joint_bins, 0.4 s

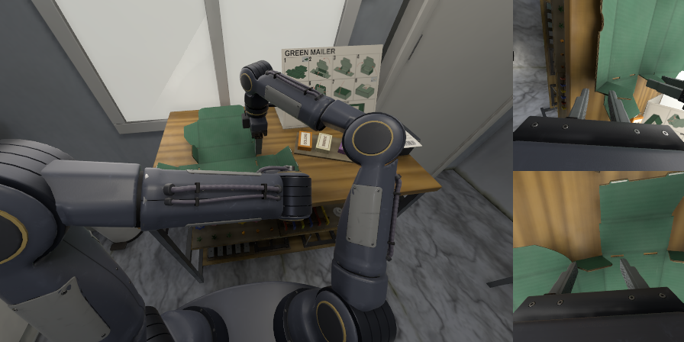R joints -5 44 36 59 -42 93 -56, 559 -81 65, 5 0 -100, -100 -3 -5, 71. L joints -47 28 24 106 -60 68 8, 357 -88 51, 61 2 -79, 79 2 61, 32. Torso joints 273. Base. Camera 50 -11 486, 66 -9 -74, -14 -99 0

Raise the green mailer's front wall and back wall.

127 123 130 129 142 150 130 163 139 131 124 113 125 123 109 28 128 128 128 128
